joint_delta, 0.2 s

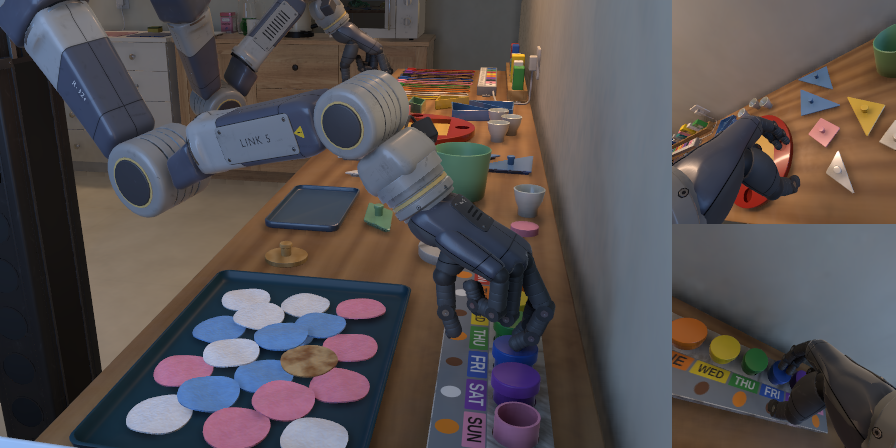R joints 13 45 11 61 1 -66 -13, 657 -368 58, 5 -1 -100, 98 -18 5, 46, tips 15 15 124, 24 76 124, 6 76 124, -10 40 66, -22 39 59. L joints 77 32 -30 110 31 -100 -10, 378 482 142, 0 -1 -100, -94 -35 0, 49, tips 15 -15 124, 24 -79 125, 6 -79 125, -10 -40 66, -21 -39 60. Torso joints 547. Base. Camera 650 -976 384, -21 91 -35, 98 22 -1

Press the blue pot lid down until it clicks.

R501502499468494503501505t500500500i500505502m501504502r500500500l500500500 L496503499500498498505499t500500500i500500500m500500500r500500499l499500499 T499 B500500500
